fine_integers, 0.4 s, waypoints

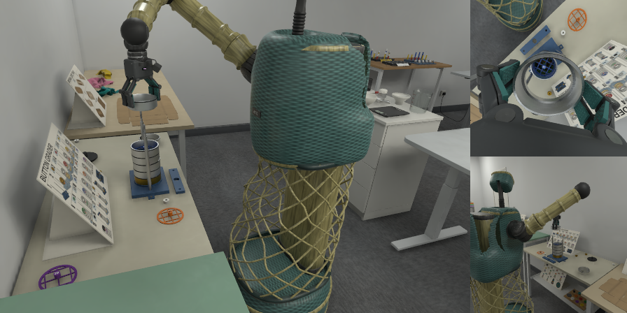R 596 -128 351, 0 1 -100, 89 45 0, 102. Base. Camera 812 995 698, -42 -79 -45, -89 45 4
59601,-12788,35100,-16381,-26709,-109,10232,0,0,0

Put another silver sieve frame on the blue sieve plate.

59690,-15291,27066,-16425,-26731,25,9260,-3,2,-2
